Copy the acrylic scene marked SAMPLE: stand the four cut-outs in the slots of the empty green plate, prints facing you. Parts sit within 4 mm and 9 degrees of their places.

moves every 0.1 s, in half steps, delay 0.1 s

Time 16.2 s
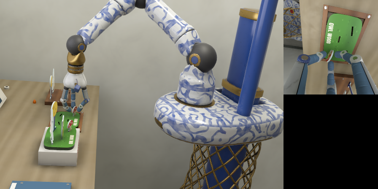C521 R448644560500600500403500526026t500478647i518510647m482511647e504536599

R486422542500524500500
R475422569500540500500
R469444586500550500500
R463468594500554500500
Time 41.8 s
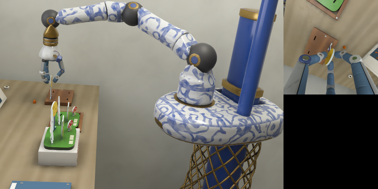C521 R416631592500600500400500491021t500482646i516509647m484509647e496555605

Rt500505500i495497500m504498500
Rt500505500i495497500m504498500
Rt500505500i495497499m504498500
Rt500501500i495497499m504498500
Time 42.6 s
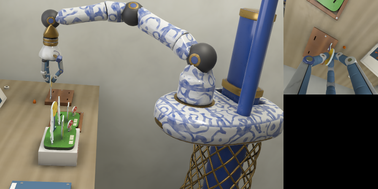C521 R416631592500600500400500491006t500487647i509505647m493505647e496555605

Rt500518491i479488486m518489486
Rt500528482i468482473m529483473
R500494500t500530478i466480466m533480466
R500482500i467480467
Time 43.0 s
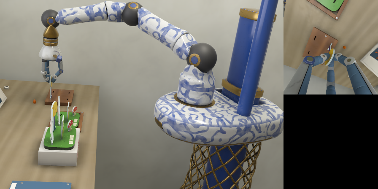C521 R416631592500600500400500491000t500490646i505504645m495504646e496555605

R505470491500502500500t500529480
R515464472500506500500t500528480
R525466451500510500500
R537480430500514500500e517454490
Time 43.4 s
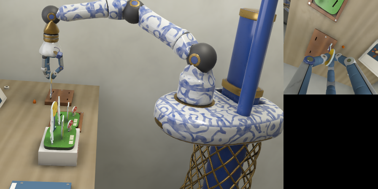C521 R418625590500600500400500493000t500490646i505504645m495504645e498552605

R546494417500518498500
R549500411500518498500
R547500411498518500500
R546504415498518500500
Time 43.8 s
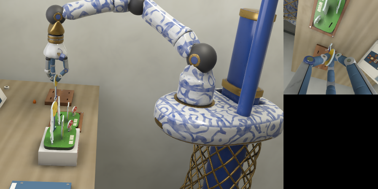C521 R427623574500600501400500505000t500490646i505504645m495504645e501543602

R541510426500516500500
R525514449500510498500
R513514475498506498500
R505508491
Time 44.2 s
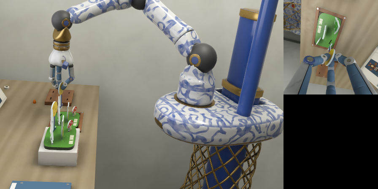C521 R435625558500600501401500516000t500490646i505504645m495504645e502538598

hold
hold
hold
R498500500500498500500
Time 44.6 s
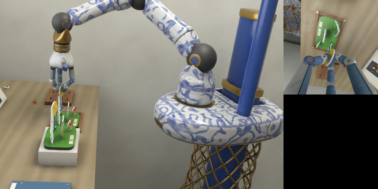C521 R436626558500600500401500517000t500490646i505504645m495504645e502538598

R498504500
R498508498500496500500
R498508498
R498508500
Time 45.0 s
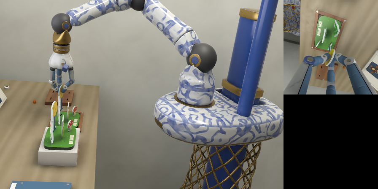C521 R435627557500600500401500515000t500490646i505504645m495504645e501539598

R500508500500498500500
R500510500
R500510500
R500510500
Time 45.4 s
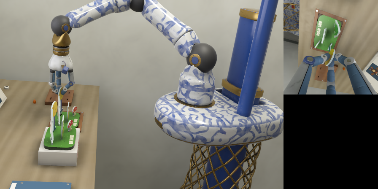C521 R435629557500600500401500514000t500490646i505504645m495504645e500540598

R500510500
R500510500
R500510500
R500510500
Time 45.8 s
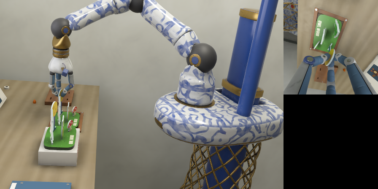C521 R435631557500600500401500514000t500490646i505504645m495504645e500541598

R500510500
R500508500
R500500500
hold
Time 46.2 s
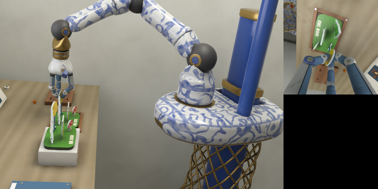C521 R435632557500600500401500514000t500490646i505504645m495504645e500542598

R500500500
hold
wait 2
Rt500523485i473483475m528483475
Rt500509495i488493492m512493492
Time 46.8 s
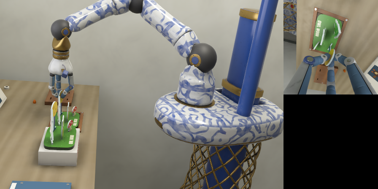C521 R435632557500600500401500514000t500490646i505504645m495504645e500542598

Rt500499500i500500501m499500500
Rt500499500i501501500m499501500
Rt500499500i501501500m499501500
Rt500499499i502501499m499501499
Rt500496499i505502499m496502499
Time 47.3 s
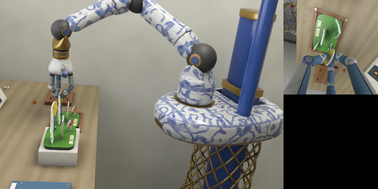C521 R435632557500600500401500514004t500487646i507506646m493505646e500542598

Rt500489500i510505500m490505500
Ri510504501
Rt500496501
R500498500m496501501
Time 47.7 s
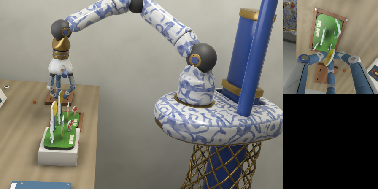C521 R435632557500600500401500514024t500477646i516510646m484510646e500542598

R500482500
R502462500
R512432501
R524406502
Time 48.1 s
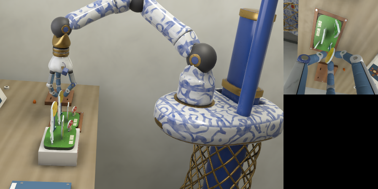C521 R435627557500600500401500514026t500479647i518510646m482510647e502538598

R549394503
R573396505
R585430507
R585468505
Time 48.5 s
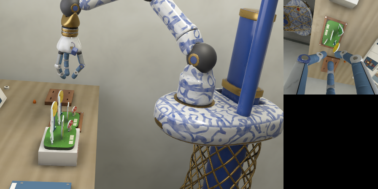C521 R447606558499600500401499514026t500479647i518510646m482510647e517524600

R559500504
R530516503
R512516501
hold
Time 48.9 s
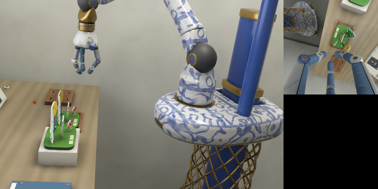C521 R457606559500600500401500513026t500479647i518510646m482510647e523520602

hold
hold
hold
hold
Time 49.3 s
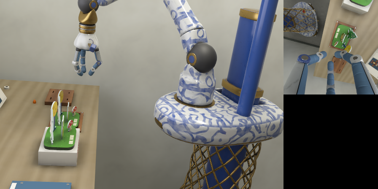C521 R457607559500600500401500514026t500479647i518510646m482510647e523520602

hold
hold
hold
hold
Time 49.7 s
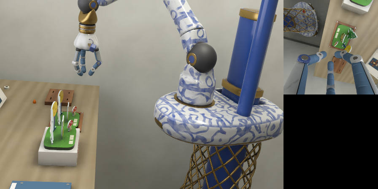C521 R457607559500600500401500514026t500479647i518510646m482510647e523520602

done
